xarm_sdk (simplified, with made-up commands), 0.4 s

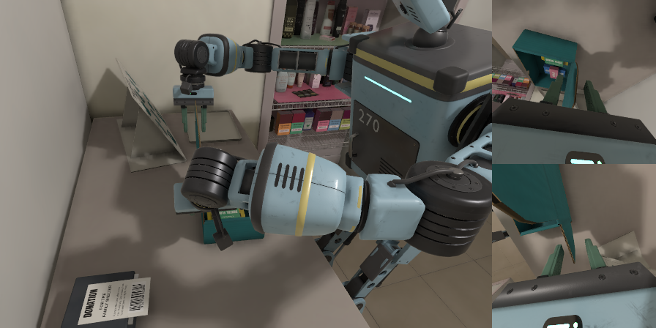R 579 -216 1051, 2 16 -99, 99 -11 0, 41. L 609 114 1031, -5 -56 -83, 100 -9 0, 40. Base. Camera 684 558 1459, -28 -78 -56, -95 29 7
right.set_servo_cartesian([579.1, -216.3, 1050.8, -179.8, -9.1, 83.4])
right.set_gripper_position(320)
left.set_servo_cartesian([608.6, 114.1, 1031.2, 179.8, 34.3, 84.5])
left.set_gripper_position(312)
base.move(0.0, 0.0, 0.0)

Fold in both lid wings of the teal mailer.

right.set_servo_cartesian([578.4, -218.0, 1050.6, -180.0, -9.2, 83.3])
left.set_servo_cartesian([608.1, 113.8, 1031.8, 179.8, 34.3, 84.5])
base.move(-0.1, 0.0, 0.0)
